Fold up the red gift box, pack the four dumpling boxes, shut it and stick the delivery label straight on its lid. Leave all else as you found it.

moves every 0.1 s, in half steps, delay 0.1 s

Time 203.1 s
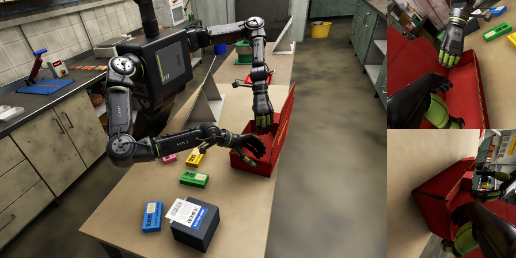C534 R540647406562564454550514585041t516518624i521574625m504574625r488576622l472578609e430602383 L554640450499600500501500600073t514497624i521409625m504409625r488409622l472407608e566560542

R507480520521512517500 L524494532498464501500
R510492523526514521500 L525496533498464501500
R510492523524514522500 L525496533498462501500e495510536
R510492523524514522500 L525496533500462503500
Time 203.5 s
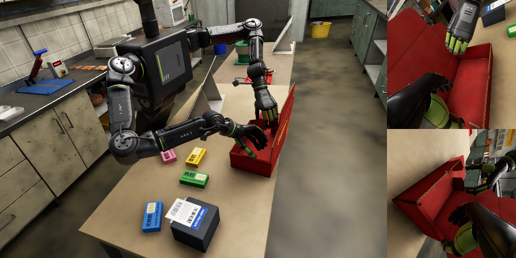C534 R541641409551575459555509583041t515518624i521574625m504574625r488576622l472578609e435599382 L560639457498600498475501597073t514497624i521409625m504409625r488409622l472407608e566563551

R507492522527514522500 L524496532500464503500
R507492520527516522500 L523496533498466501500
R509494521524514522500 L523496533498464501500
R509494521524514522500 L524496535500464503500
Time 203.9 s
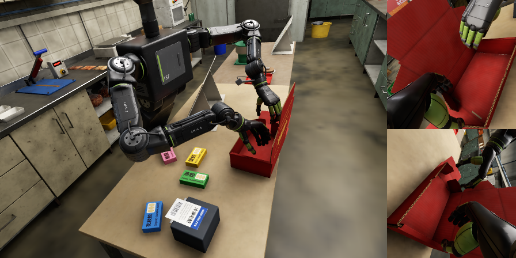C534 R543640414533589470563503578041t515518624i521574625m504574625r488576622l472578609e443598383 L566639464497600496449501586073t514497624i521409625m504409625r488409622l472407608e564565558

R509492521524514522500 L524496535501464502500
R507494520524514522500 L524496532500464500500
R507494520526514521500 L524496532498464501500e495500514
R509494518526516521500 L523496533498464501500
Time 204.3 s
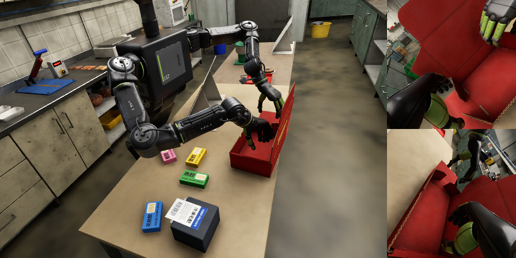C534 R544639419517597483569501572041t515518624i521574625m504574625r488576622l472578609e451597386 L571638471497600496430501571073t514497624i521409625m504409625r488409622l472407608e563567563

R508494517523514520500 L520496530500468500500
R503498510514508512500 L512498519501480502500
R498498504505502504500
hold
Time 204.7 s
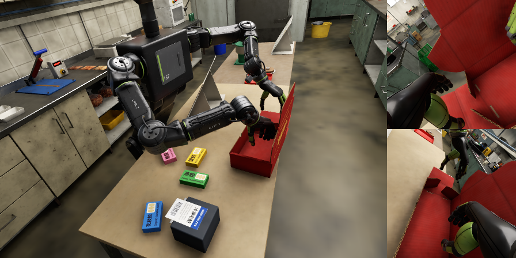C534 R546638423501600500577500564041t515518624i521574625m504574625r488576622l472578609e456597388 L576638477496600494414500551073t514497624i521409625m504409625r488409622l472407608e562567566

R497498500
hold
hold
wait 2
R496498498
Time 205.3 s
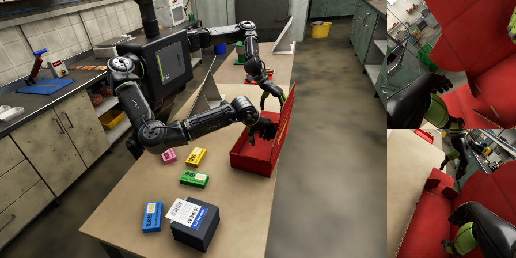C534 R546638424500600500577500564041t515518624i521574625m504574625r488576622l472578609e456597388 L576638477496600494414500551073t514497624i521409625m504409625r488409622l472407608e562567566

hold
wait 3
Lt501504500i500496500m500498500r500499500
Lt501509500i500491500m500492500r500495500l500498499
Lt500513499i500490500m500488500r500490500l500494497
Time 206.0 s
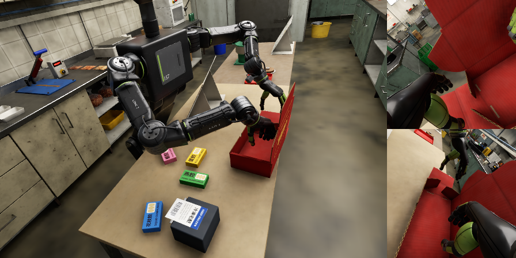C534 R546638423500600500577500564041t515518624i521574625m504574625r488576622l472578609e456597388 L576638477496600494414500551076t515499624i521407625m504408625r488408622l472407608e562567566

Lt500511499i500490499m500487500r500488500l500490495
Lt500507499
Li500497499r500494500l499491496
hold
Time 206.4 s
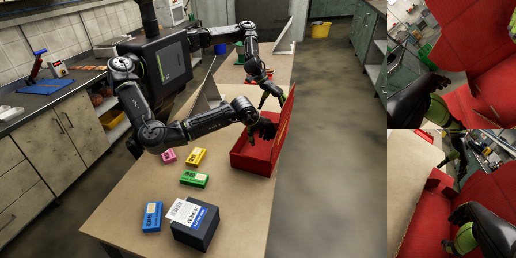C534 R546638423500600500577500564041t515518624i521574625m504574625r488576622l472578609e456597388 L576638477496600494414500551096t515512623i521395624m504394625r487396622l473400604e562567566

hold
R497522500t500488500i500513500m500513500r500512500l500511500 L498496501t500489501i500511500m500512500r500512500l500508504
R497546500t500485500i500516500m500516500r500515500l501512500 Lt500487501i500511500
R498552501r500513500 L498496501t500485501i500511500m500512500r500510499
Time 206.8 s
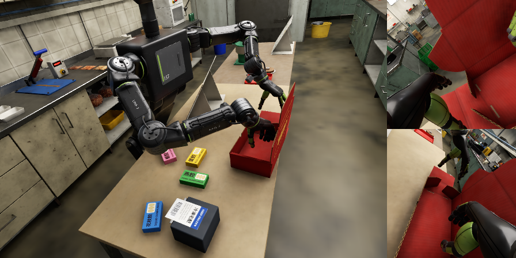C534 R546642423500600500577500564053t515513625i521581625m504581625r487582622l472585610e456598389 L576638478496600494414500551090t515507624i521403626m504400625r488400622l472400604e562567566

R500546503l500505498 L497496502t500488500i500510500m500512500r500510499l500506503
R502544506 Lt500487500i500512500m500512500r500511500l500514503
R502540506 Lt500487500i500511500m500512500r500512500l501518502
R502538506 L498498501t500488500i500511500m500512500r500512500
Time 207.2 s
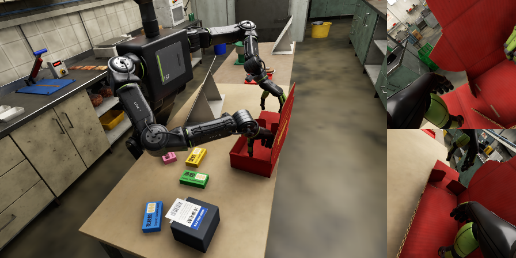C534 R546653424500600500577500564072t515503624i521590625m504590625r487591622l473589609e456602392 L576637478496600494414500551059t515490624i521417626m504415625r488414622l472413609e562566567

R502536506 Lt500496500i500501500m500501500r500507500l500503500
R499528506 Lt501485498i500508499m500504499r500507500l500502500
R497520502 Lt500501500i500502500m500501500
R498514501 L497502500t501490498i500509499m500506499l500502500
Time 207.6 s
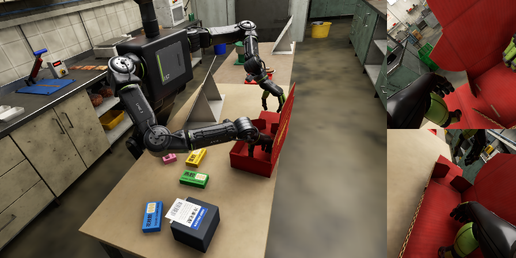C534 R547660425500600500577500564072t515503624i521590625m504590625r487591622l473589609e456606394 L576638478496600494414500551039t516477624i521425625m504422625r488424622l473422609e562566567

R498512501 L497508500t499504500i500499500m500503500
R497512500 L497512500t499503500
R497512500 L497516500t499505501
R497512500 L497524500
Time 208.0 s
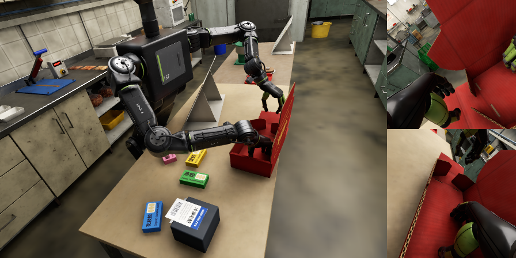C534 R547663425500600500577500564072t516503624i521590625m504590625r487591622l473589609e456607395 L576639478496600494414500551037t515478624i521427625m504426625r488426622l473423609e562567566

R496518498m500501501 L497532500
Rt499502500m500502501 L499534498
L499536498
Ri499501501 L496534495e503512485
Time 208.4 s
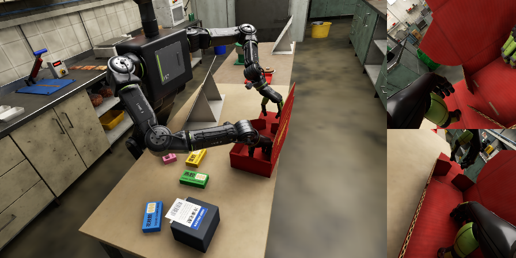C534 R548663426501600500577499564073t516501624i522590625m504589625r487591622l473589609e457607396 L576647478496600494414500551040t515480624i521426625m504426625r488426622l473423609e562571565

Rt498503501m500504502 L496530491
Rt498504501 L488516481
L483506475
R493520498m500505501 L483500471
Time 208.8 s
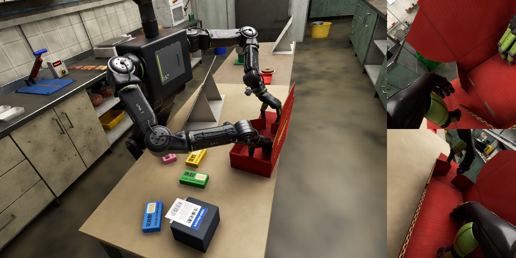C534 R548662426501600500577499564074t516501624i521591626m504589625r487591622l473589609e457607396 L574653476496600494414500551040t515480624i521426625m504426625r488426622l473423609e563573561

Rt497505501 L483498471
Rm499506501 L483498471
Rt498503500i500502499m499504500 L483500471
Rt499506500i500499500m500501500 L481500469
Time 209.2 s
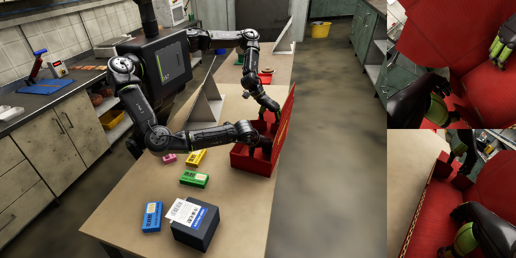C534 R548662426501600500577499564073t516502625i521591626m504589625r487591622l473589609e457607396 L571653469496600494414500551040t515480624i521426625m504426625r488426622l473423609e564575555

Rt499512500i500496500m500499500 L484500472e504502469
Rt500516500i500493500m500498500 L489498483
Rt499513500i500495500 L495498494i501500500
Rt499511500m500499500
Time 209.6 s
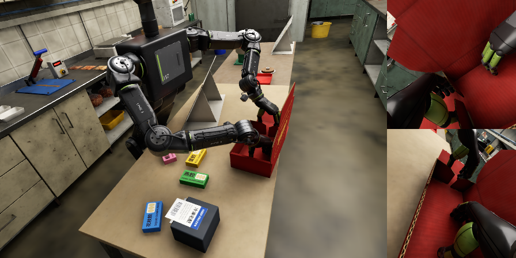C534 R548663425501600500577500564073t516502624i521590625m504589625r487591622l473589609e457607396 L568653465496600494414500551040t515480624i521426625m504426625r488426622l473423609e565576549

Rt499508500i500498500 Lt501500500
Rt499506500m500500501
Rt499504500i500499500m500501500 L499498498t501507500i500494500m500494500r500493500l500494500
Rt499503501 L493498488t501522500i500479500m500482500r500481500l500486499
Ri500500501 L486498478t501534498i500464497m500473501r500477501l500478495
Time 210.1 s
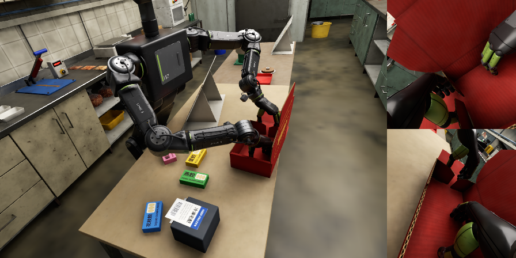C534 R548663425501600500577499564071t516502624i521589625m504588625r487591622l473590609e457607396 L568653465496600494414500551046t515483624i521423625m504423625r488422622l473420609e565576549

Rm500502501 L485498477t502534495i500465494m500475501r500476500l500481494
Rt499503500i500501500 L485498477t502527492i500477493m500484500
L487498480t503516493i500489495r500491499l500494497
Rt499506500i500500499 L487496483i501496497m500498499l499497498
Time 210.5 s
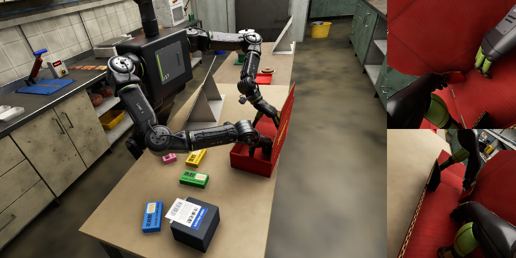C534 R548662425501600500577499564072t516502625i521588626m504590625r487591622l473590609e457607396 L566653460496600494414500551096t514515622i520388622m504395626r487396622l472399604e565578545

Rt499505500 L490498487t504505497i501499499
Rt499504500i500501500 L489498488500498500500t501503499i501500500
L490500490t505501500i501500500l500500501
Rt499503501 L490500490500500500500t501500500i501500499l501501501
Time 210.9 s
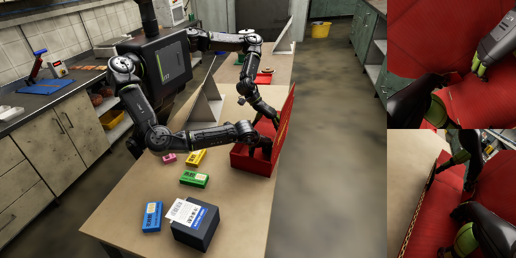C534 R548663426501600500577499564073t516501624i521588625m505590625r487591622l473590609e457607396 L564653457497600494414500550096t514519620i520390622m504394625r487393622l472396602e565578542

L492500493t504499500i501500500l501500500
Ri500501500 L494500495t505498501i501500499l500499500
L495500494t506496501
Ri500501500 L497498492t503495502i501498499e502494489
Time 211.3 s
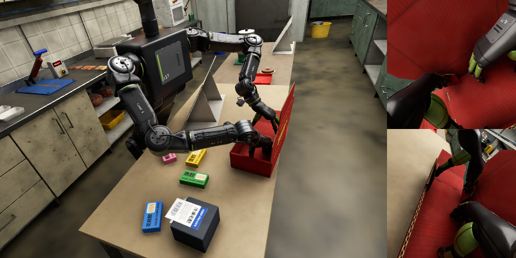C534 R548663426501600500577500564073t516502625i521589625m505590625r487591622l473590609e457607396 L563653456497600494414500550096t518515621i521394624m504394625r487393622l472396603e565579540

Rt499502500 L495498494t500495501
L496498495t499495501
L496498495t499496501i500498499
L496498495t501497501
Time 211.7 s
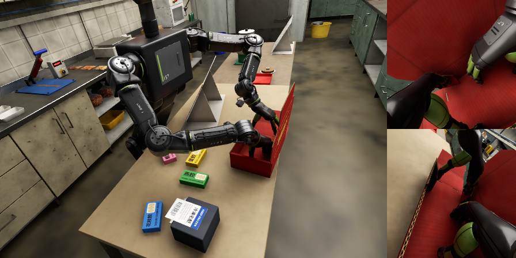C534 R548663426501600500577500564073t516502624i521589625m505590625r487591622l473590609e457607396 L562653455497600494414500550096t519509623i521396625m504394625r487393622l472396602e565578538

L496498495t500498501
Li500497499
L498498497m501499500
Lt500501499
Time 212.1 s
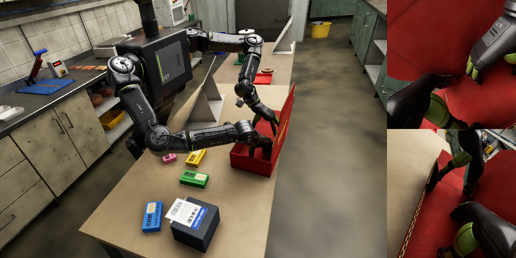C534 R548663426501600500577499564073t516502624i521589625m505590625r487591622l473590609e457607396 L562653454497600494414500550095t519505624i521397625m503394625r487393622l472396602e565579537

Lt499502499
Lt499503499
hold
hold
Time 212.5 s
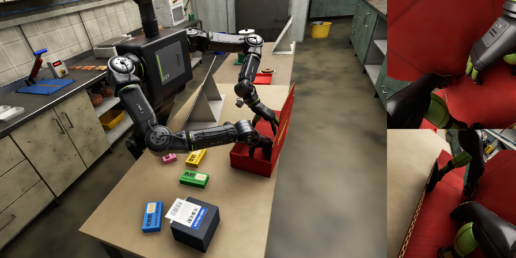C534 R548663426501600500577499564073t516502624i521589625m505590625r487591622l473590609e457607396 L562653454497600494414500550096t518506623i521396625m504394625r487393622l472396602e565579537

Lt500502499
hold
hold
hold
hold
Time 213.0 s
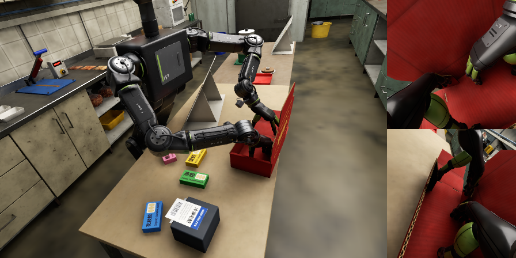C534 R548663426501600500577499564073t516502624i521589625m505590625r487591622l473590609e457607396 L562653454497600494414500550096t517507623i521396625m504394625r487393622l472396602e565579537

Lm501499500
L499494498t499495502i500503501m501504500r500505500l500504502
L501478502m501505499
L504460505m500506499
L503448508t499499501
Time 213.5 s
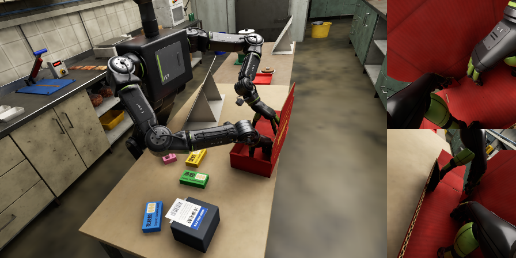C534 R548663426501600500577499564073t516502624i521589625m505590625r487591622l473590609e457607396 L562650454497600494414500550089t516503624i521399626m505399625r488398622l472399604e565578538

L504446512500502500500t499501500m500501500
L509450518500506500500m500499500
L512460526500514497500t499503500m500498501e502468542
L514476532499524496500t499504500e498474557
